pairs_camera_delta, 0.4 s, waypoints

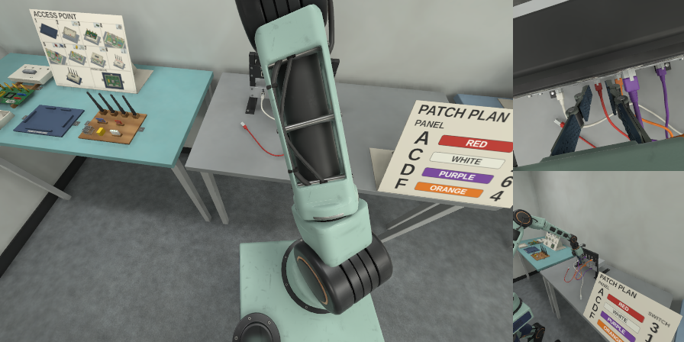R 102 -292 803, 5 24 97, 99 11 -8, 30. Base. Camera 641, 0 -53 -85

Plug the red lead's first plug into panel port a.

position x=+0 y=+0 z=-9 rotation rx=+0.0 ry=-0.1 rz=-0.2 grip=-1 | base forward=+0 left=+0 turn_left=+0.0
